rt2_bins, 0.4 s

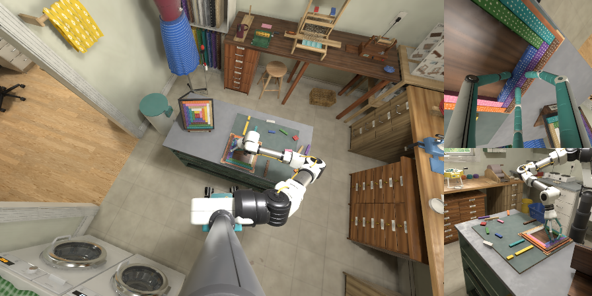R 463 -102 39, 13 35 -93, 31 87 38, 38, tips 0 -25 199, 22 13 199, -22 13 199. Base. Camera 32 -10 1164, 36 0 -93, -1 -100 0

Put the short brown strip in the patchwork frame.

0 121 117 144 123 128 128 200 128 128 128 128 128 128 128 128 128 128 128 128
